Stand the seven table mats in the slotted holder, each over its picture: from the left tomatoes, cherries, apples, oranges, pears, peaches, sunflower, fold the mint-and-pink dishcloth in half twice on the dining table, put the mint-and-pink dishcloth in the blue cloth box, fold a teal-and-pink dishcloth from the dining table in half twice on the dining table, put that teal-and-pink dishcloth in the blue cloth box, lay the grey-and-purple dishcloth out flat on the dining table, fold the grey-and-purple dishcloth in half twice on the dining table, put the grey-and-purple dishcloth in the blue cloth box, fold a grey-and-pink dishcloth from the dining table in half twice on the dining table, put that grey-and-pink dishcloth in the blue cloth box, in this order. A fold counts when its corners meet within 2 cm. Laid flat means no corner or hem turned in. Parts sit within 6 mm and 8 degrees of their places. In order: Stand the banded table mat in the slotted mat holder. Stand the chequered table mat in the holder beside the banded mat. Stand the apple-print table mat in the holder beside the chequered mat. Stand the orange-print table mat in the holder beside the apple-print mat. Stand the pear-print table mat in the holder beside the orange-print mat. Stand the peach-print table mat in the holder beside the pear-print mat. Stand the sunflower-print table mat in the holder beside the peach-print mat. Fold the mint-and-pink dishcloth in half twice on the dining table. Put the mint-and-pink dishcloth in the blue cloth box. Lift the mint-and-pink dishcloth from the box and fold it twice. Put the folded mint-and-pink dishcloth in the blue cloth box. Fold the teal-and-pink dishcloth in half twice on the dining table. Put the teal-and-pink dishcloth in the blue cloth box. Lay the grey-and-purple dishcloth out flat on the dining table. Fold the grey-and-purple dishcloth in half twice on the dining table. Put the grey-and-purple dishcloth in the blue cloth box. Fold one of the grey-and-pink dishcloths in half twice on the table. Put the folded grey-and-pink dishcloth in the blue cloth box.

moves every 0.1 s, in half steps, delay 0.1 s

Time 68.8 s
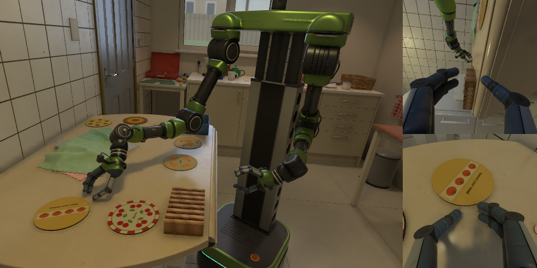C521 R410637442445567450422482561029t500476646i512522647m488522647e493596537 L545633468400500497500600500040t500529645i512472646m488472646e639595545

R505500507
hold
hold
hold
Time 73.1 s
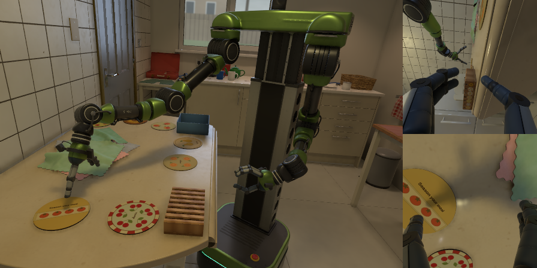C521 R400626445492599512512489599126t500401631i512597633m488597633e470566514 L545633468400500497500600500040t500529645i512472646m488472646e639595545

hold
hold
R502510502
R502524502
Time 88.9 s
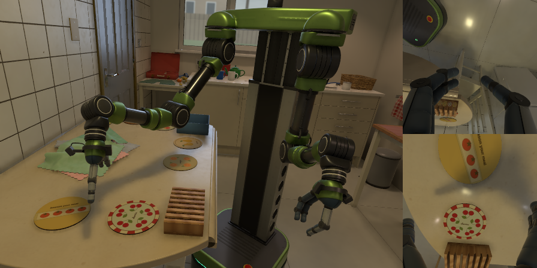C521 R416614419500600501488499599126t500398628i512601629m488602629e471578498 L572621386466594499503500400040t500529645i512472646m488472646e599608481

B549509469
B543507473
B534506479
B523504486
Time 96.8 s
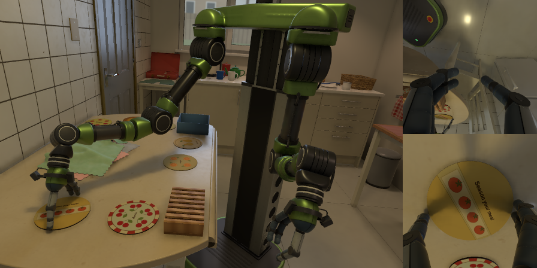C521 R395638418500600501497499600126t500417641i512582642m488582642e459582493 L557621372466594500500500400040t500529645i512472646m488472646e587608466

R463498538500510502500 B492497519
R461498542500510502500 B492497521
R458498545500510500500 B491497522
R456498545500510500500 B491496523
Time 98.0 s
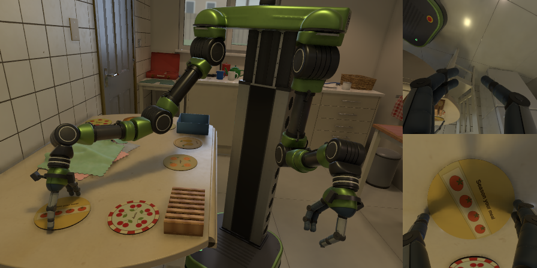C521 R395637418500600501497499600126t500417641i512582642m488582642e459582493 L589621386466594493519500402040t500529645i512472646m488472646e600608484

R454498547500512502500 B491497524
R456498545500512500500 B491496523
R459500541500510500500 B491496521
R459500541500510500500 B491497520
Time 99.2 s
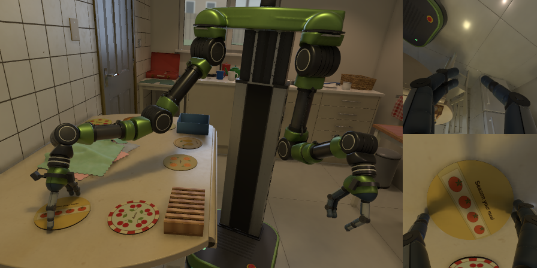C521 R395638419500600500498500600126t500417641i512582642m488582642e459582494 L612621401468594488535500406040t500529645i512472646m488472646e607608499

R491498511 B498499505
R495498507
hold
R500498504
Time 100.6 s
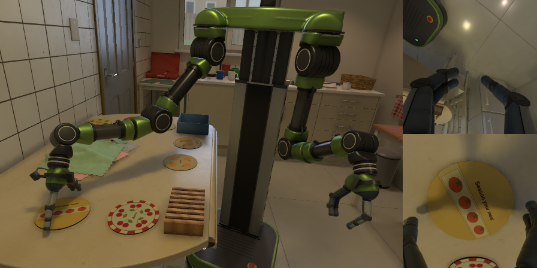C521 R395638419500600500497500600126t500403631i512597632m488597633e459581494 L614621402468594488536500407040t500529645i512472646m488472646e608608500

R502510502
R502512500
R500512500
R500510500
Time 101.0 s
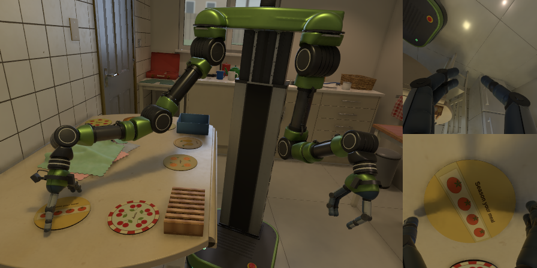C521 R395640419500600501497499600126t500403631i512597632m488597632e459581494 L614621402468594488536500407040t500529645i512472646m488472646e608608500

R502506502
hold
R502500502
hold
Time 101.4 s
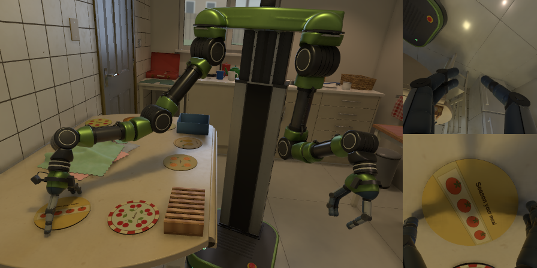C521 R395641419500600501497499600126t500403631i512597632m488597632e459581494 L614621402468594488536500407040t500529645i512472646m488472646e608608500

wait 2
Rt500505504i500491505m500492505
Ri500489507m500489507
Ri500495503m500491506
Rt500502501i500496503m500497502
Rt500504502i500499501m500498501
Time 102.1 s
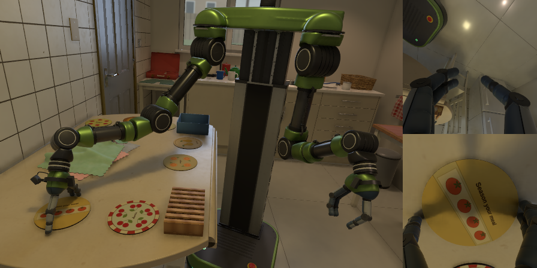C521 R395641419500600501497499600126t500408635i512589637m488588638e459581494 L614621402468594488536500407040t500529645i512472646m488472646e608608500

Rt500507504i500496502m500496502
Rt500507504i500496502m500495503
hold
hold
hold
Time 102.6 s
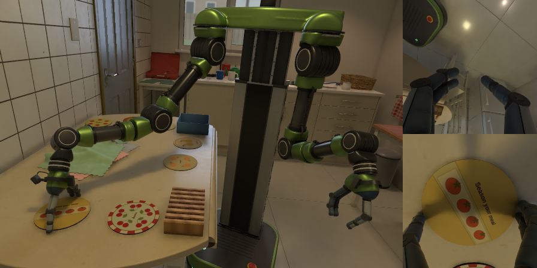C521 R395641419500600500497500600126t500412637i512587638m488587639e459581494 L614621402468594488536500407040t500529645i512472646m488472646e608608500

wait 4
R505500507
R510500513500498500500
R519500524500496500500
R526500535500494500500
R535500547500492500500
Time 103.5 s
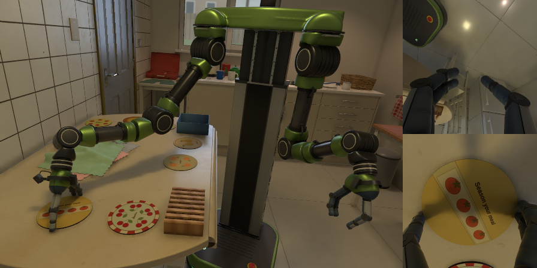C521 R397641422500600500495500600126t500412637i512587639m488586639e461584496 L614621402468594488536500407040t500529645i512472646m488472646e608608500

R540500555500492500500
R543500558500492500500
R545500560500490500500
R545500558502490500500
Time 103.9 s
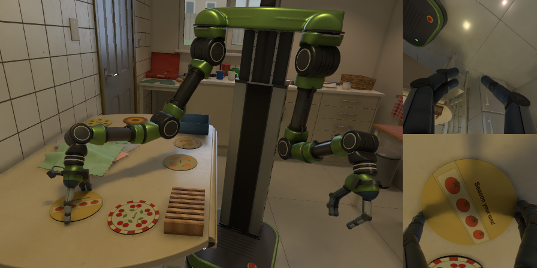C521 R404640432499600500489500599126t500412637i512586639m488585640e468592504 L614621402468594488536500407040t500529645i512472646m488472646e608608500

R545502560502490498500i500497501
R545502560502490498500m500498501
R543502560500490498500i500498501
R542502555
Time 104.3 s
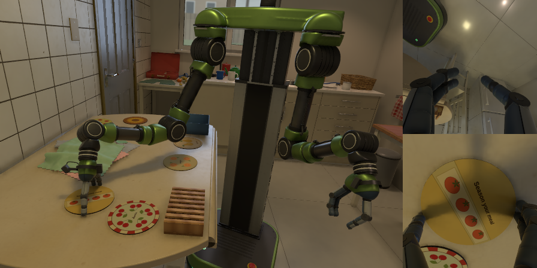C521 R411640440499600500485500599126t500412637i512585639m488585640e475598511 L614621402468594488536500407040t500529645i512472646m488472646e608608500

R536502549502492500500
R528502538502494500500m500497501
R519502526
R512502516
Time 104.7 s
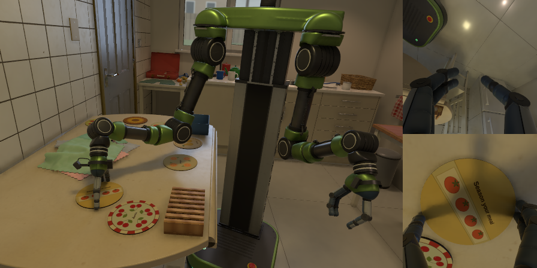C521 R416640447499600500481500598126t500412637i512585639m488584640e480601516 L614621402468594488536500407040t500529645i512472646m488472646e608608500

hold
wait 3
Rt500502501i500501499m500501499
Rt500497498i500506496m500506496
Rt500494496i500509495m500509494
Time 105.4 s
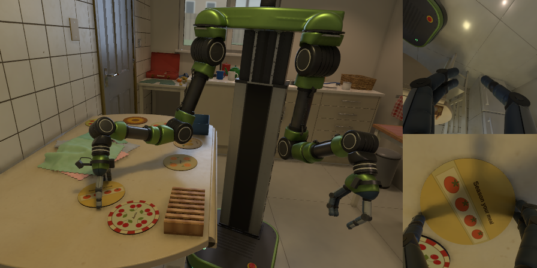C521 R416641448499600500481500598126t500411636i512586638m488585639e481602517 L614621402468594488536500407040t500529645i512472646m488472646e608608500

Rt500494496m500508495
Rt500495496
Rt500498499
hold
Ri500500499
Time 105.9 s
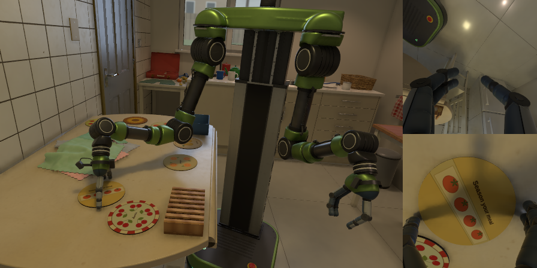C521 R417641448499600501481499598126t500405632i512593634m488593634e481602517 L614621402468594488536500407040t500529645i512472646m488472646e608608500

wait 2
L494500503500502502500
R500496502 L481500504499502506500
R500494502 L457504505501504512500
R500492502 L435508506502506518500
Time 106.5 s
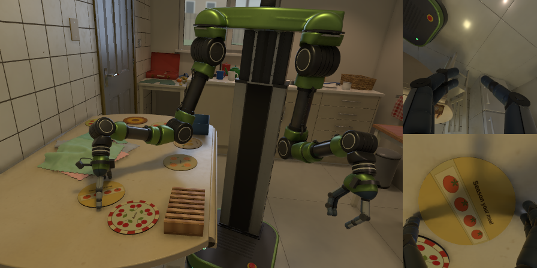C521 R416641448499600501481499598126t500405632i512593634m488593634e481602516 L611621402465593488535501406040t500529645i512472646m488472646e608608501

R502490500 L412514511505510525500
R502490500 L399516516509510529500
R502488500 L392518523510510531500
R500488502 L393520531512508532500
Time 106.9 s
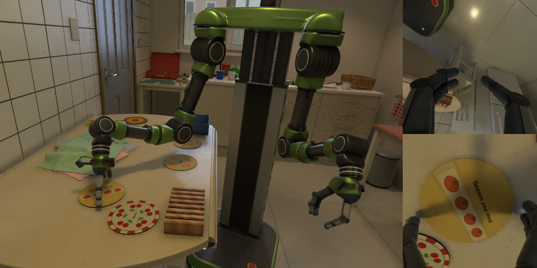C521 R416639448499600501481499598126t500405632i512593634m488593634e480602516 L592624405449586495528511405040t500529645i512472646m488472646e608608504

R500488502 L396520540516508532500
R502488502 L397520548518506532500
R502488500 L401520554522504533500
R502488500500498500500 L409518555522504531500
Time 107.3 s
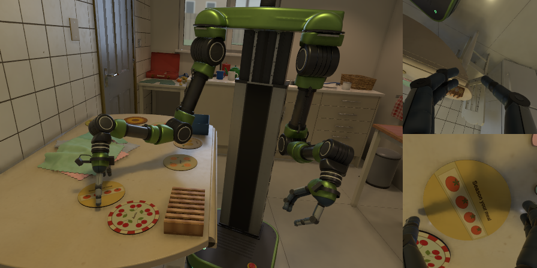C521 R416637448499600501481499598126t500405632i512593634m488593634e480601516 L575627413436577505522525406040t500529645i512472646m488472646e610607509

L439512541515502524500
hold
hold
hold
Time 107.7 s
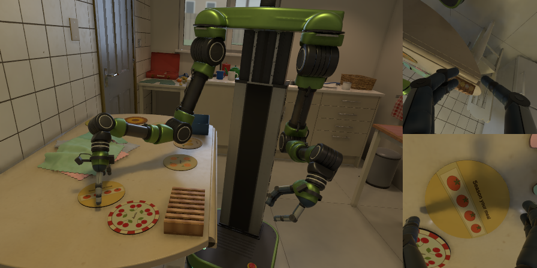C521 R416636448500600501480499598126t500405632i512593634m488593634e480601516 L567629418428569510518533407040t500529645i512472646m488472646e611607511

hold
hold
R500494500t500503502i500495504m500496503 L473506525511500509500
R498490500t500510507i500487509m500488508 L448512548520500521500
R496488498500498500500t500510507 L431516566529498526500
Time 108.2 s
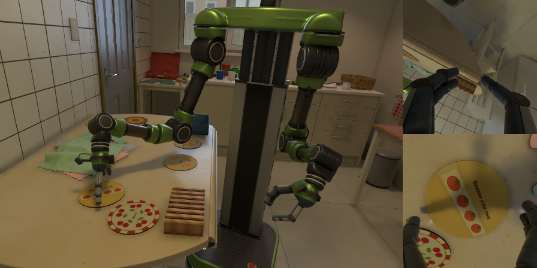C521 R416636448500600501480499598126t500408635i512588638m488589637e479601516 L563630421425565514517538409040t500529645i512472646m488472646e611606513

R494488497500494500500t500513508i500488508m500487508 L435516571531496528500
R489488493500490500500t500513508i500489506m500489507 L441516569533494526500
R485488490500488500500t500512506i500488504m500489505 L447516570533494526500
R481492488500486500500t500511503i500488502m500489502 L456514567535492524500
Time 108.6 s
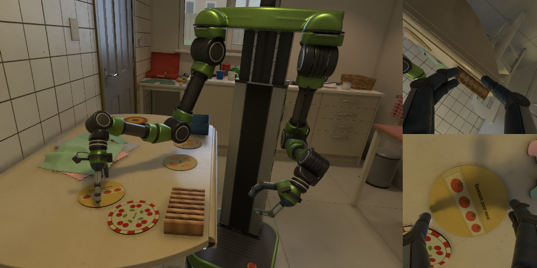C521 R414634447500600501476499597126t500423644i512574646m488575646e477600514 L552632433416549522512557419040t500529645i512472646m488472646e615605519

R480494485500484500500t500511501i500488501m500489501 L462514566536490522500
R481498488500484500500t500512500i500489500m500488500 L468512563536490520500
R479496487500484500500t500510500i500496500m500495500 L474512561536488518500
R479496487500484500500t500505500i500496500m500496500 L479512558536488518500
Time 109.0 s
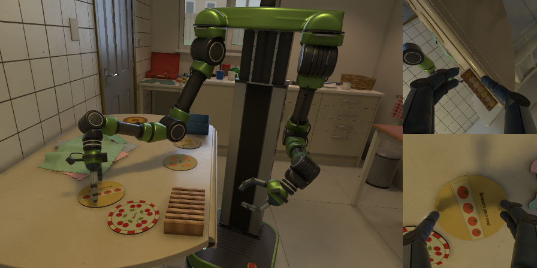C521 R410634444500600501466499594105t500439646i512560647m488561647e472597511 L545634445408531526508576436040t500529645i512472646m488472646e618603525

R480496485500484500500t500503500m500498500 L483512554536486517500
R482498486500484500500t500513502i500489501m500489501 L488512553537484515500
R482498486500484500500t500503500i500499500m500498500 L492512549537484515500
R479498487500484500500t500513501i500491501m500491501 L494512548537484513500
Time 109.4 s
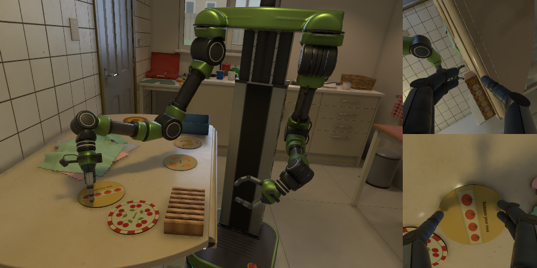C521 R407634441500600501458499591091t500446647i512554648m488555647e468594508 L543636453405519523506587452040t500529645i512472646m488472646e621600531

R479496487498484500500t500494499i500504499m500503499 L499512544537482513500
R479496487498484500500 L501512542537482511500
R480496485500486500500m500505499 L503514541537482511500
R480496485500486502500 L505514539537482511500
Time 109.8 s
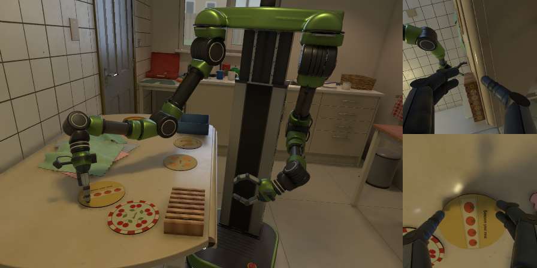C521 R403633439500600500449500586098t500442646i512557647m488557647e463590505 L542638460402508515504596473040t500529645i512472646m488472646e624597536

R482496486500484502500 L508514535535480508500
R483496488500484502500 L508512531533480508500
R485498490500486500500 L509512527530484506500
R489498493 L508510521522488505500
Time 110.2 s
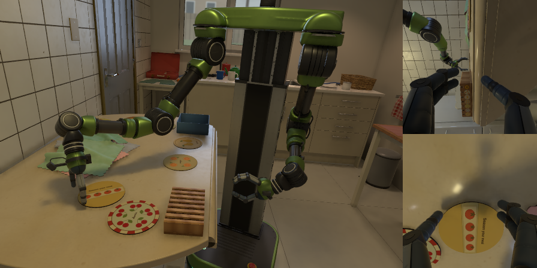C521 R400633437499600501442499581100t500441646i512558647m488558647e459586501 L543640465400501505501600493040t500529645i512472646m488472646e626594541

R493498495500494500500 L506506513514492504500
L505504509
L503500504504498500500
hold
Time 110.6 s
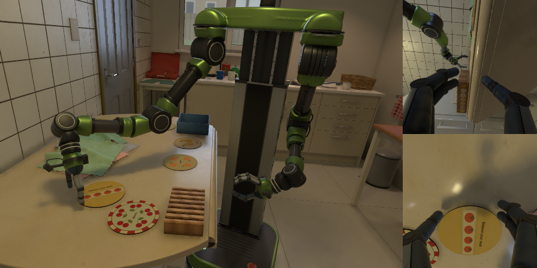C521 R398633436499600501440499580100t500441646i512558647m488558647e458584500 L544641467400500501500600500040t500529645i512472646m488472646e626593543

hold
L502500500
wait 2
R502498500
L504500500
hold
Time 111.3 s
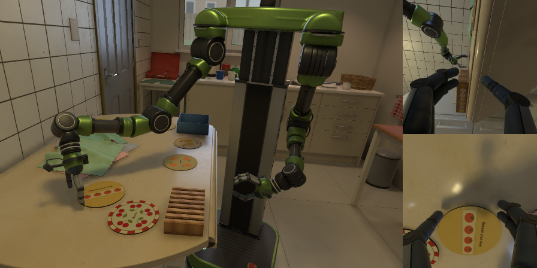C521 R398633436499600501440499580100t500441646i512558647m488558647e458584500 L544641467400500501500600500040t500529645i512472646m488472646e626593543

hold
hold
R504502500
R504506500
R504514502
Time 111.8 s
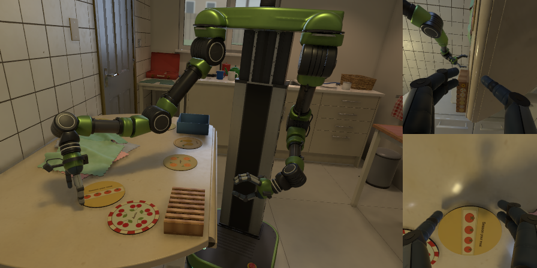C521 R399634436499600501440499580100t500441646i512558647m488558647e458584500 L544641467400500501500600500040t500529645i512472646m488472646e626593543

R504518502
R503520504
R505516505
R504512502
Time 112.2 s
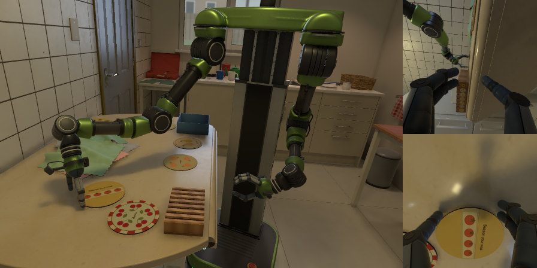C521 R399637436500600501440499580100t500441646i512558647m488558647e458585501 L544641467400500501500600500040t500529645i512472646m488472646e626593543

R504508502
R504504500
R504502502
hold
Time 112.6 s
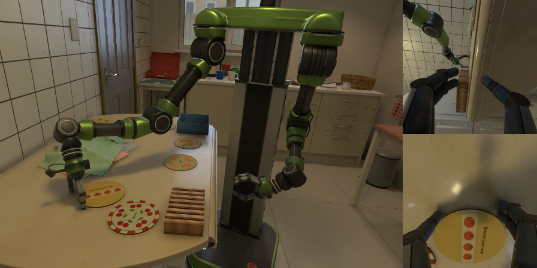C521 R399639436499600501440499580100t500441646i512558647m488558647e459585501 L544641467400500501500600500040t500529645i512472646m488472646e626593543

hold
R506500503
R511500507
R526500517500502500500
R543500531
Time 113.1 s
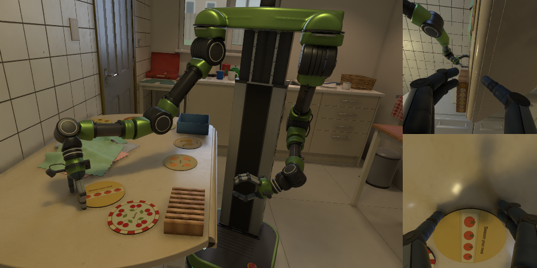C521 R400639437499600500440499580100t500440646i512558647m488558647e460587502 L544641467400500501500600500040t500529645i512472646m488472646e626593543

R557500541500504500500
R565500548500506500500t500500499
R568500551500508498500
R570500553500508498500
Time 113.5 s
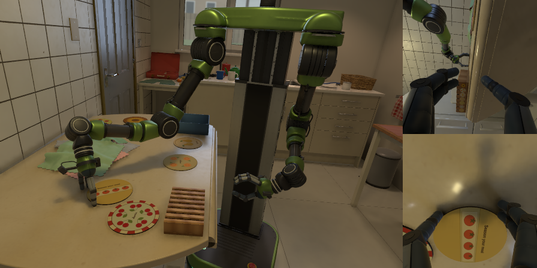C521 R409639443499600500442499581101t500441645i512558647m488558646e470595509 L544641467400500501500600500040t500529645i512472646m488472646e626593543

R570500553500508498500
R570502551500508500500t500500501
R571500549500510500500
R573500547500512498500
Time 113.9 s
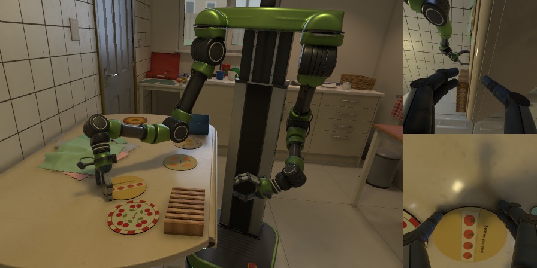C521 R421639452499600500446499584101t500440645i512558646m488559646e481602517 L544641467400500501500600500040t500529645i512472646m488472646e626593543

R575500545500516498500
R575500543500518498500
R576500539500520500500t500501500
R576500537500522500500
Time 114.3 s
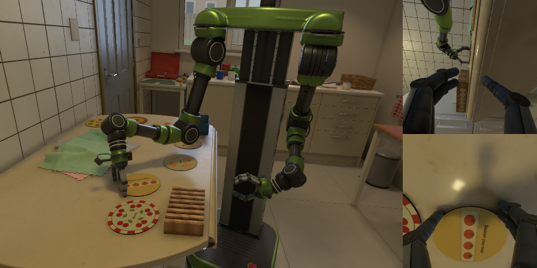C521 R434639460499600500455499589101t500440646i512558646m488559646e493606526 L544641467400500501500600500040t500529645i512472646m488472646e626593543

R576500535500524500500
R570500535500524500500
R557500527500518498500
R542500519500512498500
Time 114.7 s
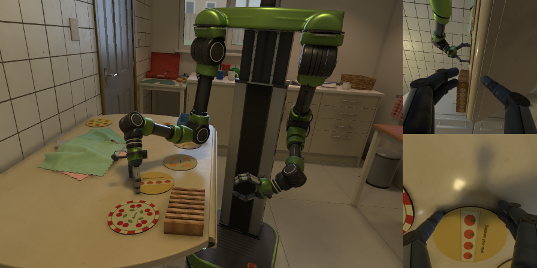C521 R445639465499600500467499594101t500441646i512558646m488559646e504608535 L544641467400500501500600500040t500529645i512472646m488472646e626593543

hold
R509500505500504500500
hold
hold
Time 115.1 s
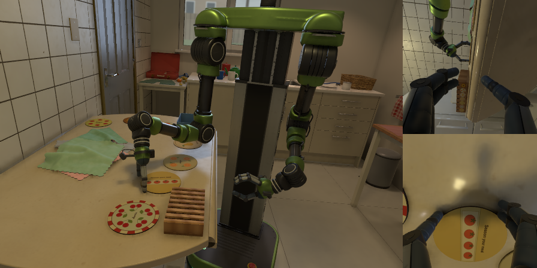C521 R449639467500600501471499596101t500441646i512558646m488559646e507608537 L544641467400500501500600500040t500529645i512472646m488472646e626593543

hold
R510500501 L500500500
R522500503500502500500 L498500500
R540500505500506500500t500500499 L494500501
R558500507500508500500 L490500501
